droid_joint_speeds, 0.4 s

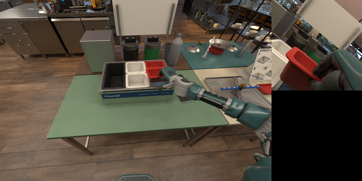R joints 60 58 -78 103 -2 -33 81, 664 -189 269, 58 11 -81, 79 17 59, 0, tips 16 39 124, 21 54 126, 5 54 125, -12 55 121, -27 50 109. Torso joints 803. Base. Head -2 49. Camera 132 -7 742, 66 -2 -75, -3 -100 0

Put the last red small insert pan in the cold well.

[-0.02, 0.00, 0.05, -0.06, -0.05, -0.12, 0.07, 1.00, 0.000, 0.000, 0.000, 0.000, 0.000, 0.000, 0.000, 0.000, 0.000, 0.000, 0.000, 0.000, 0.000, 0.000, 0.000, -0.001, 0.000, 0.000, 0.000, 0.00, 0.00]
